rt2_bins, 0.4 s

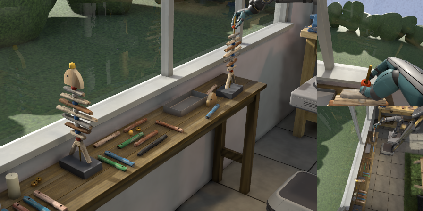R 532 156 382, 17 50 -85, 95 -32 0, 8, tips 13 24 104, 13 52 105, 6 38 53. Base. Camera -600 2101 957, 59 -69 -42, -76 -65 0

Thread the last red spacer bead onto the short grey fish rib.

0 128 128 112 128 128 128 255 128 128 128 128 128 128 128 128 128 128 128 128
